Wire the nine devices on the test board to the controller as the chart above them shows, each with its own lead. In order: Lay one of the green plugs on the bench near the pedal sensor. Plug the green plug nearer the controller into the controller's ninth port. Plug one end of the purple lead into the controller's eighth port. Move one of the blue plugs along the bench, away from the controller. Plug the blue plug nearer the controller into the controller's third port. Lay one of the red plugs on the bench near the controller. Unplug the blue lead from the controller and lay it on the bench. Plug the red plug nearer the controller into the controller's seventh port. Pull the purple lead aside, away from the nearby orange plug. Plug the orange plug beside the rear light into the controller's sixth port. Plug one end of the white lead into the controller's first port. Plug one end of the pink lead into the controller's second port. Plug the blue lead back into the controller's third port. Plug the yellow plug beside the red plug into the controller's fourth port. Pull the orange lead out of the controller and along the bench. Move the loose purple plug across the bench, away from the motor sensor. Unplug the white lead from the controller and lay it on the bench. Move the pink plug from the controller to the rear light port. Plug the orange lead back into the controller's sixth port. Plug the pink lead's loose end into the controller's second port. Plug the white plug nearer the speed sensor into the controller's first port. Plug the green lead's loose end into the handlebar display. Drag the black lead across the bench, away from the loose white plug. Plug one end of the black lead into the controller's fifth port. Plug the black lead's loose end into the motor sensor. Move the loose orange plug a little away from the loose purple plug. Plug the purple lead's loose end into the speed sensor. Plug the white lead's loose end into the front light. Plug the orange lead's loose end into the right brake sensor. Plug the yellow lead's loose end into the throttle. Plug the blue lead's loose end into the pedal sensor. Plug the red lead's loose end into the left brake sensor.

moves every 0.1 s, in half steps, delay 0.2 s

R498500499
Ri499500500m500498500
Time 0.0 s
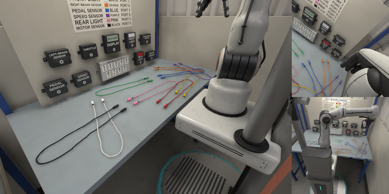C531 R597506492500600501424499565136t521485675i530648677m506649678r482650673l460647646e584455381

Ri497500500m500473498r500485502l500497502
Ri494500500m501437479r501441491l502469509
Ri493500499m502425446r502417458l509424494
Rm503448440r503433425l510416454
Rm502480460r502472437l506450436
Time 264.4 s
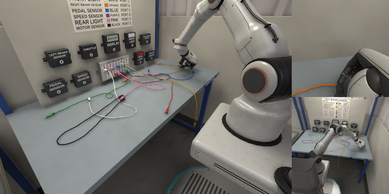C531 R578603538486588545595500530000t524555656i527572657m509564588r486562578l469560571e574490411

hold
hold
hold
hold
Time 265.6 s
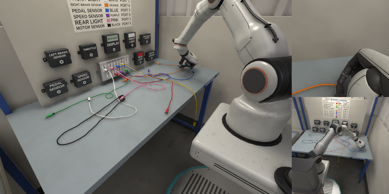C531 R578603537486588545595500530000t524555656i527572657m509564589r486562579l469559572e574489411

hold
hold
hold
hold
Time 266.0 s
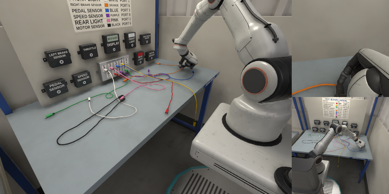C531 R578603537486588545595500530000t524555656i527572657m509564589r486562579l469559572e574489411

R504498498
R507498500
R510498503
R510498503
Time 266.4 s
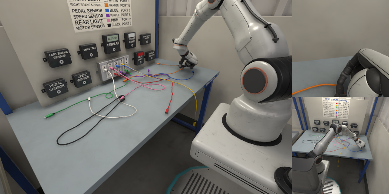C531 R578603537486588545595500530000t524555656i527572657m509564589r486562579l469559572e575489411

R510498503
R510496503
R510496503
R510498503
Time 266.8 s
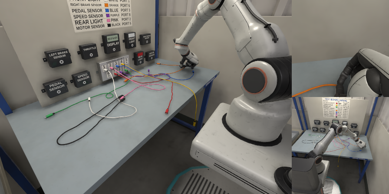C531 R580603539486588545595500530000t524555656i527572657m509564589r486562579l469559572e575490412

R512498504
R512496504
R510496503
R510498503
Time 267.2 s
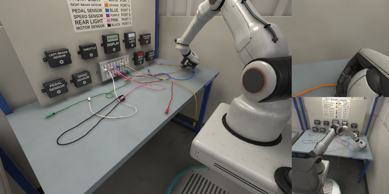C531 R582603540486588545595500530000t524555656i527572657m509564589r486562579l469559572e576491412

R510498503
R510498503
R510496503
R510496503
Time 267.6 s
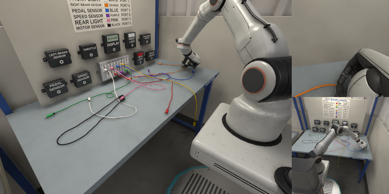C531 R585603541486588545595500530000t524555656i527572657m509564589r486562579l469559572e577491413

R510498503
R510498503
R510498503
R510498503
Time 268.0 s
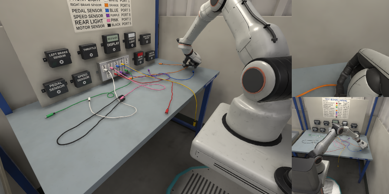C531 R587603542486588545595500530000t524555656i527572657m509564589r486562579l469559572e578492414

R510498503
R510496503
R510496503
R510498503
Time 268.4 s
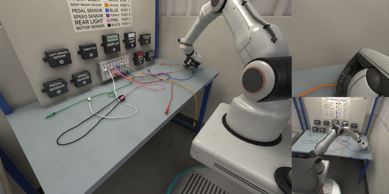C531 R589603543486588545595500530000t524555656i527572657m509564589r486562579l469559572e579492414

R510498503
R510498503
R510496503
R510496503
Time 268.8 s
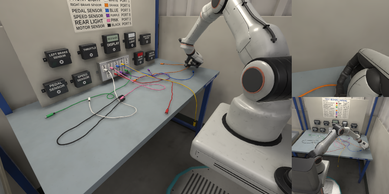C531 R592604545486588545595500530000t524555656i527572657m509564589r486562579l469559572e581493415

R510498503
R509498502
R509498502
hold
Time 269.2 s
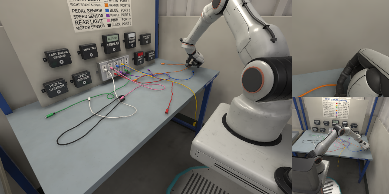C531 R594604546486588545595500530000t524555656i527572657m509564589r486562579l469559572e581494415

hold
R501496498
hold
hold
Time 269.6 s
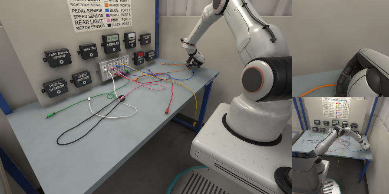C531 R595604546486588545595500530000t524555656i527572657m509564589r486562579l469559572e582494416

hold
R502496497
R508496496
R511494496
R511494496
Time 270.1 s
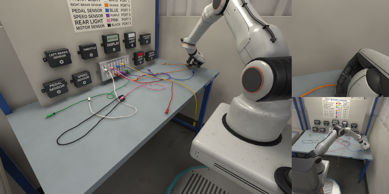C531 R595604546486588545595500530000t524555656i527572657m509564589r486562579l469559572e582494416

R512494494
R512496494
R511494496
R511494496
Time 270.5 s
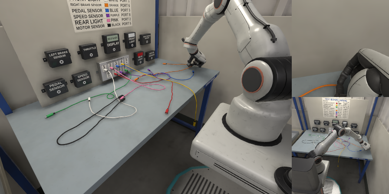C531 R597603546486588545595500530000t524555656i527572657m509564589r486562579l469559572e583493415

R511494496
R511494496
R509494494
R510494493
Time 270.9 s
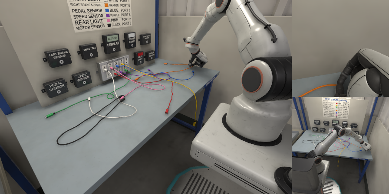C531 R600603545486588545595500530000t524555656i527572657m509564589r486562579l469559572e584493415

R512494494
R512494494
R510496493
R510496493
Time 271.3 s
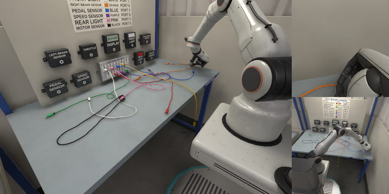C531 R602602545486588545595500530000t524555656i527572657m509564589r486562579l469559572e585492414

R511494496
R509492494
R510494493
R510494493
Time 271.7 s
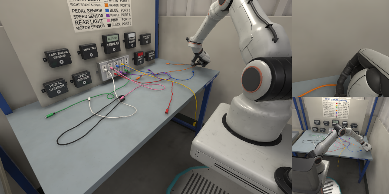C531 R604602544486588545595500530000t524555656i527572657m509564589r486562579l469559572e586491414

R512496494
R510496493
R512496491
R510494493
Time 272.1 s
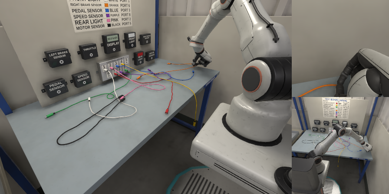C531 R607601543486588545595500530000t524555656i527572657m509564589r486562579l469559572e588490413

R510494493
R510494493
R510494493
R510494493
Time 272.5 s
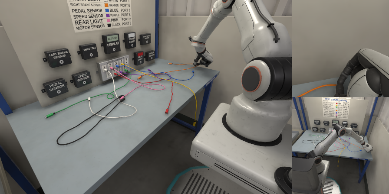C531 R609600542486588545595500530000t524555656i527572657m509564589r486562579l469559572e588489412

R509496492
R509494492
R510494493
R510496493
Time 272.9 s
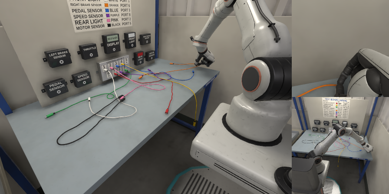C531 R611600540486588545595500530000t524555656i527572657m509564589r486562579l469559572e589487411

R510498493
R509496492
R509494492
R509494492
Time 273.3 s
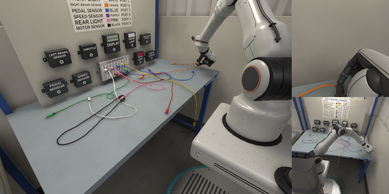C531 R613599539486588545595500530000t524555656i527572657m509564589r486562579l469559572e590487411

R510494493
R509494492
hold
R502498497
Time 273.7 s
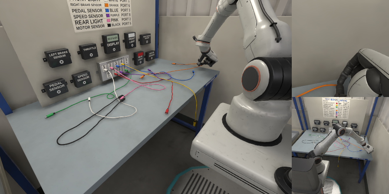C531 R615599538486588545595500530000t524555656i527572657m509564589r486562579l469559572e591485409

hold
hold
hold
hold
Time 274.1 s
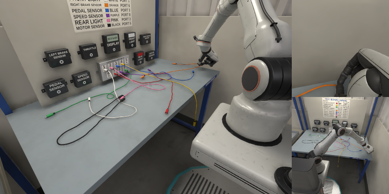C531 R616599538486588545595500530000t524555656i527572657m509564589r486562579l469559572e591485409

hold
hold
R498508496
R494520495
R491530496
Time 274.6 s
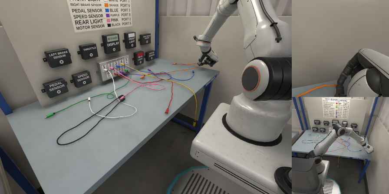C531 R616599538486588545595500530000t524555656i527572657m509564589r486562579l469559572e591486410

R491528496
R492522494
R494514495
R497506498
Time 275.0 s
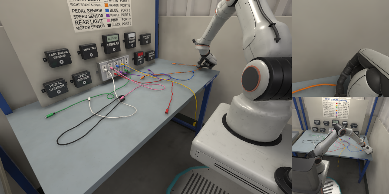C531 R614605537486588545595500530000t524555656i527572657m509564589r486562579l469559572e591488411

hold
hold
Rt501510495i502493494m500499502r500499501l501499501
Rt501501497i500503497m500497505r500500504l501500504
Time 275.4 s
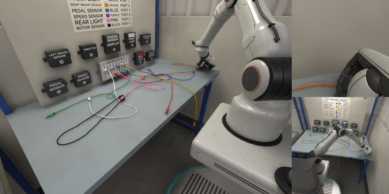C531 R614607537486588545595500530000t524555656i527572657m509564589r486562579l469559572e590489412

Rt500492499i498515499m499500509r500495508l501499507
Rt499487500i497517500m499498512r500498507l501498506
Rm500500505l500498504
Rt500494500m500500503r500500503l500499502
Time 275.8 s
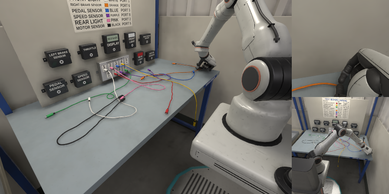C531 R613607537486588545595500530000t525551654i526582656m509563596r486558586l469558578e590489412

Rt500496501m500500503r500500503l500500502
Rt500498500m500500503r500500503l501500502
Rt500500501m500500503r500500503l501500502
Rt500501500m500500502l500500502
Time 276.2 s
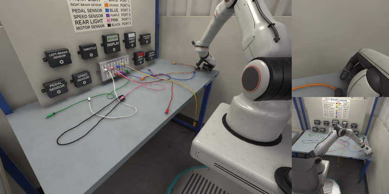C531 R614607537486588545595500530013t524541655i525591656m509561603r486558591l469557582e590489412

R498486499m500500502r500499502l500499502
R498466499t500501500
R483444493497492498500l501499501
R457430481490478493500
